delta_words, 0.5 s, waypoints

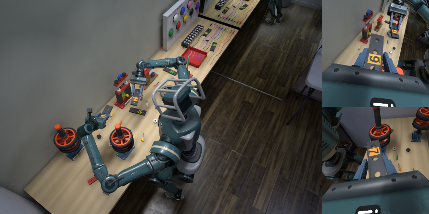R -182 1195 975, -16 53 -83, -98 0 19, 44. L -360 1119 748, 23 54 81, 96 0 -27, 44. Base. Camera 1521, -1 81 59, 100 1 0

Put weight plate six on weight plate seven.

R right 1 up 2 tipaway 0 close 10 L right 1 up 2 near 1 tipaway 0 close 10 B479433485
